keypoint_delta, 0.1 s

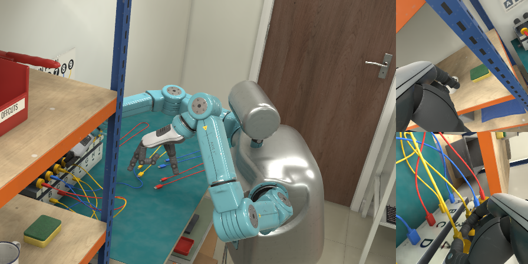R -316 1025 1619, -48 87 13, -23 2 -97, 2, tips 21 34 106, 19 56 108, 7 45 62. L -12 727 1175, 0 100 0, 100 0 9, 72, tips 15 12 123, 16 -105 124, 6 -44 74. Base. Camera 1938, 7 46 89, 99 -14 0

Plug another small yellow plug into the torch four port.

R500502502499500496501500505t499515492i503485490m500500500 L498501500506499501497499500t500500500i500500500m500500500 B500500500
